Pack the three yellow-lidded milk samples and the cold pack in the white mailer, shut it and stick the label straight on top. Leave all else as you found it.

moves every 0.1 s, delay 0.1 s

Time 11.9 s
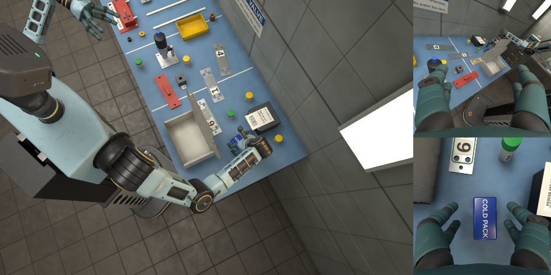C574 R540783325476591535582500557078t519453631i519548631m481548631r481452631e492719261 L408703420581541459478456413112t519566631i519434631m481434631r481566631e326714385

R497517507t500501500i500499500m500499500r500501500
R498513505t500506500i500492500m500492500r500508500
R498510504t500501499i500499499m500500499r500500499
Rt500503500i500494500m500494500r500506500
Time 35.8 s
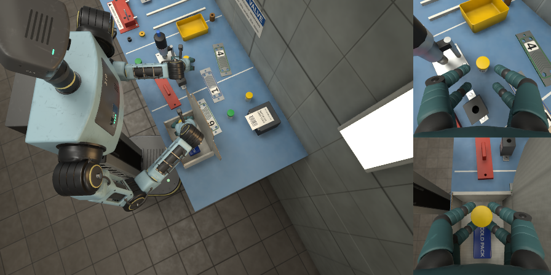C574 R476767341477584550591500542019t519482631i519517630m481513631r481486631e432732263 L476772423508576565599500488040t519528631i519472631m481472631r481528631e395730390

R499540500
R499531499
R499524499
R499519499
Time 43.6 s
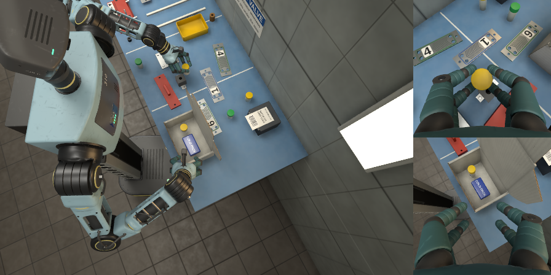C574 R482740293504586550600500493049t519467631i519532631m481533631r481467631e418721231 L477764407557578475460500408017t519516630i519483631m481482631r481518630e376692437

L482491448496525495500e488509484
L481491445496525495500e491509486
L482490443495525494500
L482490442495524494500
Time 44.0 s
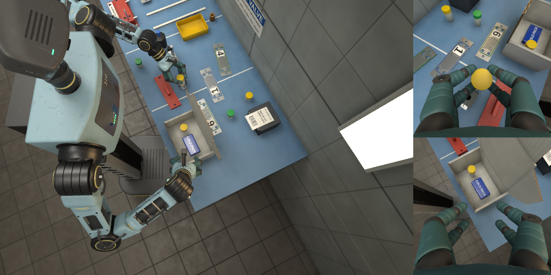C574 R482740293504586550600499493049t519467631i519532631m481533631r481467631e418721231 L471761391552574458437500422017t519516630i519483631m481482631r481518630e373694433

L482491442494524495500
L483492440494524496500
L488493437495524497500
L495495434497522498500
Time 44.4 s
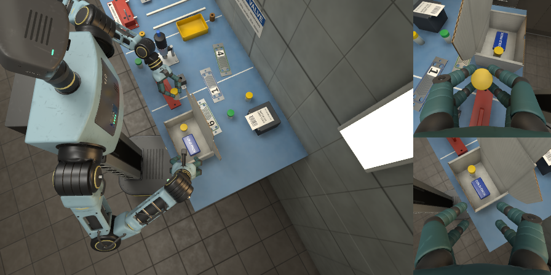C574 R482740293504586550600499493049t519467631i519532631m481533631r481467631e418721231 L465758371543568441419500441017t519516630i519483631m481482631r481518630e377696436

L504498433499518500500
L515502433502514502500
L526506436504509503500
L536508439507504503500
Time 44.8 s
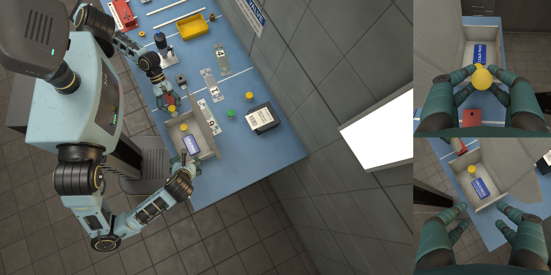C574 R482740293504587550600499493049t519467631i519532631m481533631r481467631e418721231 L466758350531568433409500458017t519516630i519483631m481482631r481518630e389714429

L539508447508501503500
L537507457508498503500
L528505470506497503500
L517503483
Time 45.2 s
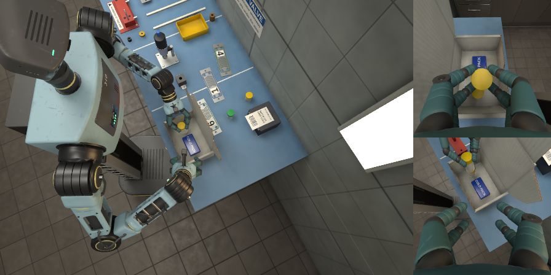C574 R483740292504586550600500493049t519467631i519532631m481533631r481467631e418721231 L477761333528574438409500459017t519516630i519483631m481482631r481518630e402728412

hold
hold
hold
hold
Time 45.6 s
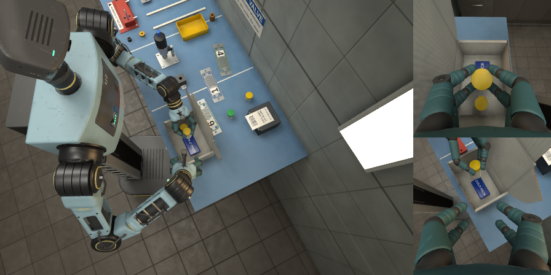C574 R483740292504586550600499493049t519467631i519532631m481533631r481467631e418721231 L480762330528575440409500458017t519516630i519483631m481482631r481518630e405729409

hold
hold
L498513501
L498526502
L498536502
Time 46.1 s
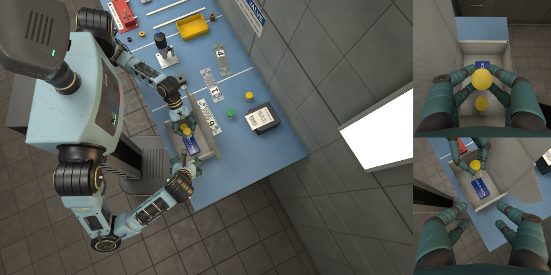C574 R483740292504586550600500493049t519467631i519532631m481533631r481467631e418721231 L480764330528575440409500458017t519516630i519483631m481482631r481518630e404729409

L498536502
L498530501
L498523501
L498518501
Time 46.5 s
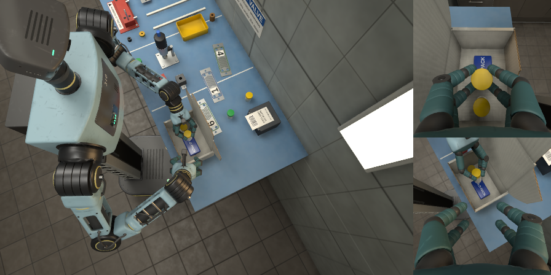C574 R483740292504586550600500493049t519467631i519532631m481533631r481467631e418721231 L480775331528575440409500458017t519516630i519483631m481482631r481518630e404729409

L499514501
L499510500
Lt500499500m500504499r500498500
Li500501500m500501500r500499500
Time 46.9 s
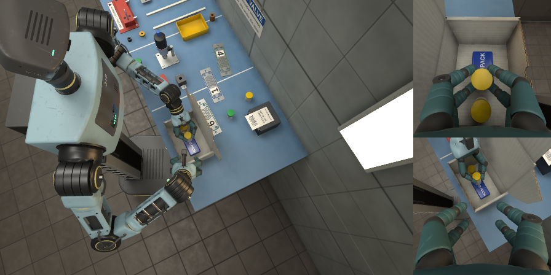C574 R483740292504586550600500493049t519467631i519532631m481533631r481467631e418721231 L480779331528575440409500458018t519516630i519483631m481482631r481518630e404729409

Lt500501500i500499500m500499500r500501500
Lt500503500i500497500m500496500r500503500
L499500501t500505500i500495500m500495500r500505500
Li500496500r500504500
